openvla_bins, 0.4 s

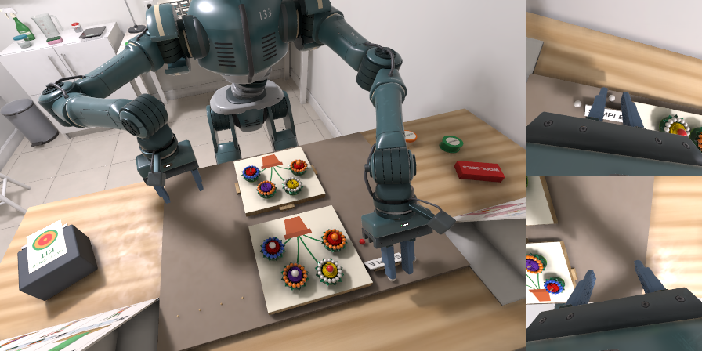R -190 36 590, 9 67 73, -91 35 -21, 70. L 264 181 484, 20 95 26, -97 23 -10, 26. Base. Camera 568, -9 -67 -74

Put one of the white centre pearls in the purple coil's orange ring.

128 128 128 128 128 128 162 129 139 139 128 128 128 60 128 128 128
